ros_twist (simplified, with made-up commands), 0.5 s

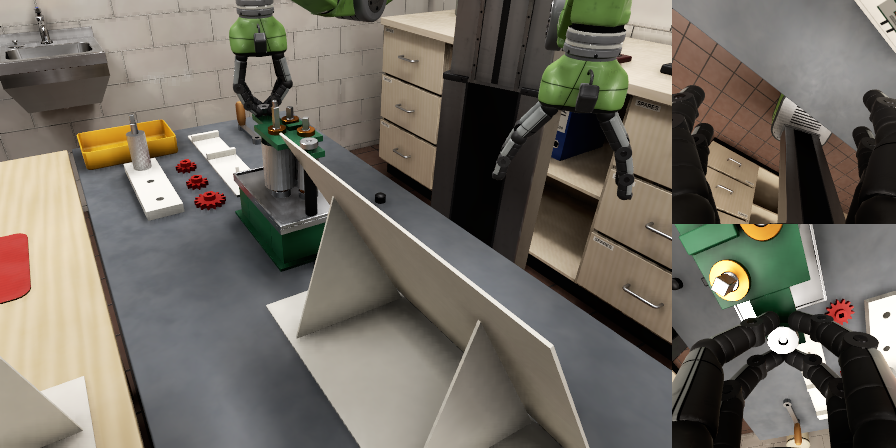R 518 -163 1061, -1 0 -100, 80 -60 0, 6, tips 19 -11 147, 18 12 147, -18 7 147, -18 -7 147. L 456 336 1060, 0 0 -100, 32 -95 0, 126, tips 18 74 147, 18 -74 147, -18 -74 147, -18 74 147. Base. Camera 1089 503 1345, -64 -56 -52, -65 76 -1

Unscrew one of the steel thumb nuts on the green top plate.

right_twist: {linear: {x: 0.000, y: 0.001, z: 0.000}, angular: {x: 0.01, y: 0.00, z: 2.00}}
right_gripper: {position: 0.000}
right_thumb: {thumb_x: 0.000, thumb_y: 0.020, thumb_z: -0.009}
right_index: {index_x: 0.000, index_y: -0.030, index_z: -0.014}
right_middle: {middle_x: 0.000, middle_y: -0.028, middle_z: -0.014}
right_ring: {ring_x: 0.000, ring_y: 0.020, ring_z: -0.013}
left_twist: {linear: {x: 0.000, y: 0.000, z: 0.000}, angular: {x: 0.00, y: 0.00, z: 0.00}}
left_gripper: {position: 0.126}
left_thumb: {thumb_x: 0.000, thumb_y: 0.000, thumb_z: 0.000}
left_index: {index_x: 0.000, index_y: 0.000, index_z: 0.000}
left_middle: {middle_x: 0.000, middle_y: 0.000, middle_z: 0.000}
left_ring: {ring_x: 0.000, ring_y: 0.000, ring_z: 0.000}
cmd_vel: {linear: {x: 0.000, y: 0.000}, angular: {z: 0.000}}
